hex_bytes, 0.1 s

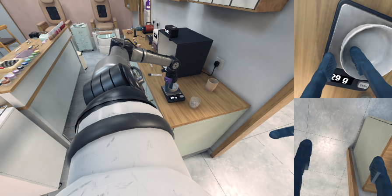R 303 227 65, 0 100 0, -27 0 96, 100. L 161 528 633, 4 100 4, 69 -6 72, 26. Camera 583, 0 70 71, 100 0 0

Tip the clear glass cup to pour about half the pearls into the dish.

8008008008008008000007C081972D8017EA81BBD6
